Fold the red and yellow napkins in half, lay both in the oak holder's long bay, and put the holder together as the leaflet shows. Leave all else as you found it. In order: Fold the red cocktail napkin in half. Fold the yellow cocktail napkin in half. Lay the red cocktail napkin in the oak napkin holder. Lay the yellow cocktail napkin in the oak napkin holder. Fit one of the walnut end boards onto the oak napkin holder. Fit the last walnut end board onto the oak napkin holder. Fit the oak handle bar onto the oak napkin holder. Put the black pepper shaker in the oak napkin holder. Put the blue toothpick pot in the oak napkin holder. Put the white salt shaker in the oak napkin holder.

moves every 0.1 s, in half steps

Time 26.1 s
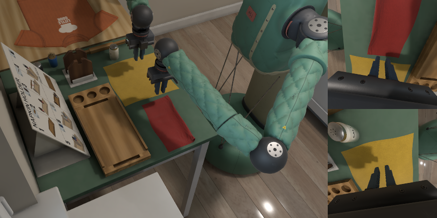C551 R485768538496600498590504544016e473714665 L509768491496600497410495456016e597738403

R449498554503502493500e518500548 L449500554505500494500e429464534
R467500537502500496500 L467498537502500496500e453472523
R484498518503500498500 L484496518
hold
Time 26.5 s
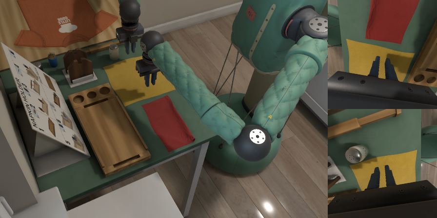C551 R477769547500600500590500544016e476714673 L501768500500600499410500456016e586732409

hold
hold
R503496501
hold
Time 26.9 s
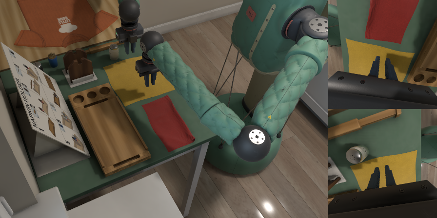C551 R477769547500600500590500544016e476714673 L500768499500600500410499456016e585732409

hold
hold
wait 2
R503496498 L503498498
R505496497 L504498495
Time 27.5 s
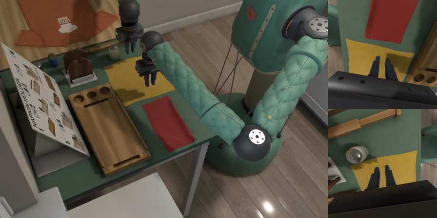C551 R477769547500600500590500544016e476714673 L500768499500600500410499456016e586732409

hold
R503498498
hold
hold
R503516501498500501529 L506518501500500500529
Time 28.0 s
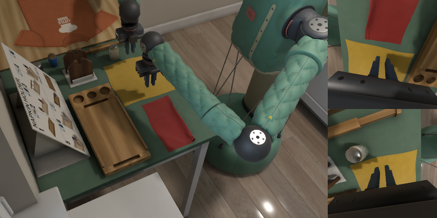C551 R477769547500600500590500544016e476714673 L501768499500600500410499456016e586732408

R503538501 L508540504
R503554501 L508554504
R503554501 L505554504
R503544501 L506546501
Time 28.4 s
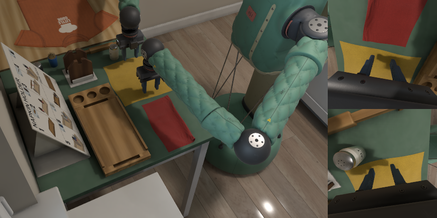C551 R478779547500600500590500544045e476719673 L501778500500600500410500456045e587738409

R504530499 L504530499
R504514499 L503514501
L503504501
hold
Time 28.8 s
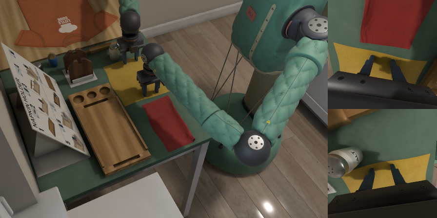C551 R478783547500600499590500544045e476721673 L502783500500600500410499456045e588740409

hold
R503500498500498500490 L501500502502500499490
R503500498500498500490 L499500503502500499490
R503500498500500500490 L501500502501500502490
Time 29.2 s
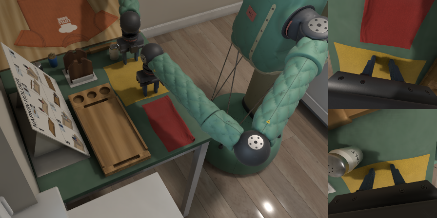C551 R478783547500600500590500544035e476721673 L501783500500600500410500456035e588740409

R503500498500502500490 L502500503501500502490
R503500498500500500490 L503500501500500500490
R503500498500500500490 L503500501500500500490
R503500498500500500490 L502500499500500500490
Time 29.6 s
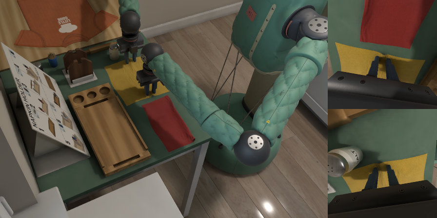C551 R478783547500600500590500544016e476721673 L501783500500600500410500456016e588740409

R503500498500500500490 L503500501500500500490
R503500501500500500492 L503500501500500500492
R503500501500500500492 L503500501501500502495
hold
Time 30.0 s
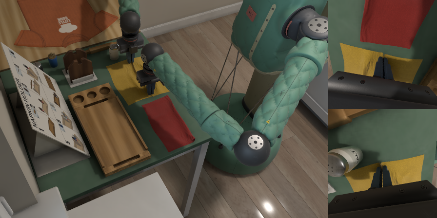C551 R478783547500600500590500544005e476721672 L501783500499600500410500456002e588740409

R504500499500500500495
hold
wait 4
R500478500e497490492 L501476497
R494452499e497478495 L497450492
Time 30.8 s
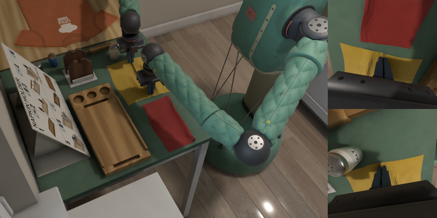C551 R478782547500600500590500544002e476720673 L501782500500600500410500456002e588740409

R483424492e494470485 L484424487500500500500
R471412486e491468477 L474412484
R461400478e490462471 L462400480e471450510
R455400477e489464466 L457402476e471440510
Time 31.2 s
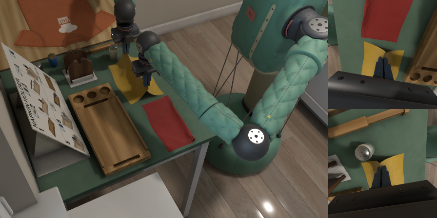C551 R472765544500600500590500544002e475712670 L496765497500600500410500456002e584731410

R452400475e490464463 L452402472e476408507
R448410473e489466459 L448410470e475418510
R443440469 L441436467e472452519
R443472469499500503500e487498453 L443474469e470488520
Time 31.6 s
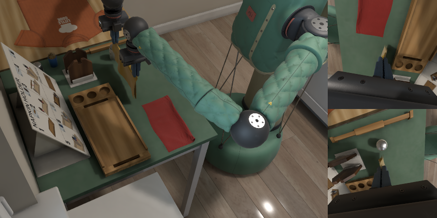C551 R461748539501600500590500544002e473704664 L485747491500600500410500456002e579715411

R474516486498500504500e494520480 L475518485499500503500e488510508
R517550508497500507500 L516550506496500505500
R551552526495500511500 L553552524495500511500
R571550534495500513500 L571550534493500514500
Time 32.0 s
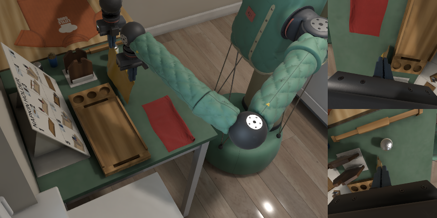C551 R459754538498600498590503544002e473708666 L483753491498600499410498456002e581718410

R576550538492500517500 L579552534491500518500
R575552536490500521500e514526546 L574552534489500520500
R569556533489500522500 L570556532490500521500
R562554530490500521500 L561556529490500521500
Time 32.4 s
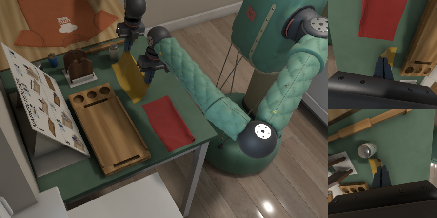C551 R476766546482598491588520543002e477713677 L500765499482598492412481457002e588724406

R553554524491500518500 L553554524489500520500
R546550522492500517500 L546552522491500516500
R536546517493500512500 L537544516493500512500
R528536513496500508500 L530536511496500508500e507522500
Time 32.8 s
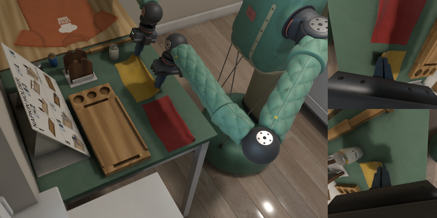C551 R485777551471595485585533542002e479719682 L509776503471595486415468459002e591731405

R516520506 L516520506e503512501
L507506500e502504499
hold
hold
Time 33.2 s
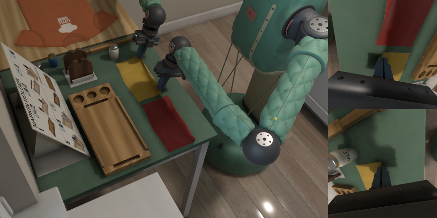C551 R487780551470594484584534541002e480720683 L511779504469594485415466459002e592731405

hold
R503496501501500502514 L503496501500500500514
hold
hold
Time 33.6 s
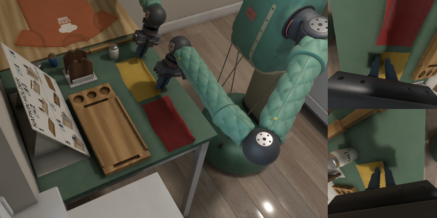C551 R487780552469594485584534542016e480720683 L511779504469594485415466459016e592731405

hold
hold
hold
R519486506 L518486505
R534470511e499486503 L534470511
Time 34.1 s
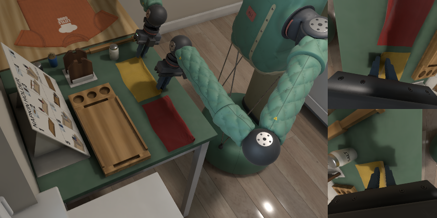C551 R489778552469594485584534542016e480720683 L513778505469594485415466459016e592731405

R544450497502500496500 L545450498502500496500
R547440473505500489500 L546442476505500489500
R547452441509500484500 L546454442507498486500
R546468418509500484500 L544470419509498484500
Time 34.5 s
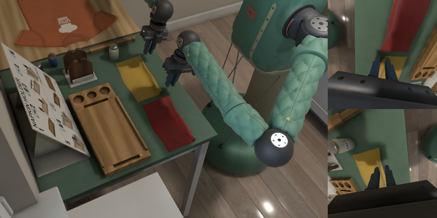C551 R497769547475596487586528542016e476715675 L521769500475596487414472458016e599726400

R548484400507500486500 L545484402509500484500
R547496395507500486500e469502362 L546496396507500486500
R548504392507500486500e475502357 L545502395505500487500
R545504392505500487500e484506359 L543504393505500487500
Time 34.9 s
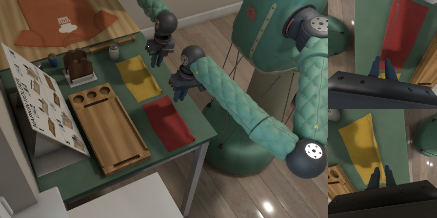C551 R507768523487599494589515544016e469714647 L530768476486599493411485457016e622724391

R545506395505500487500e491516366 L543506396508500487500
R543504396505500487500e498516373 L541504397507500488500e596494481
R543504396505500487500 L543504396505500487500
R540502403505500489500 L539500404504500488500
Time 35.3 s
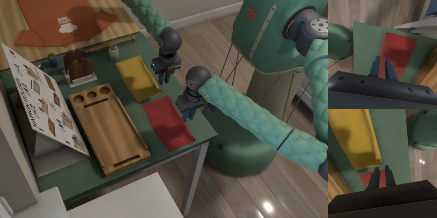C551 R515770501496600498590504544016e468716621 L539769454495600498410495456016e644722386

R532504423503500491500 L533502424505500489500
R523500445501500494500 L523500448503500493500
R512498475 L510498476
R504496492499500498500 L503496493499500498500
